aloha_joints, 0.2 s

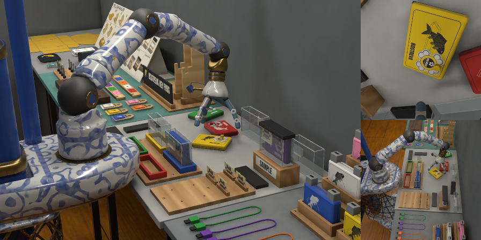R joints -34 58 -24 67 13 74 -14, 552 165 80, -22 -21 -95, 86 42 -30, 142, tips 0 -88 143, 76 44 143, -76 44 144. Torso joints 547. Base. Camera -233 -1471 780, 35 87 -35, 92 -39 -4
[-0.599, 1.016, -0.411, 1.172, 0.221, 1.297, -0.242, 1.00, 0.000, -0.088, 0.143, 0.076, 0.044, 0.143, -0.076, 0.044, 0.144, 0.547, 0.000, 0.000, 0.000]

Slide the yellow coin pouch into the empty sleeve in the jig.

[-0.591, 1.052, -0.392, 1.114, 0.181, 1.356, -0.439, 1.00, 0.000, -0.088, 0.143, 0.076, 0.044, 0.144, -0.076, 0.044, 0.144, 0.547, 0.000, 0.000, 0.000]
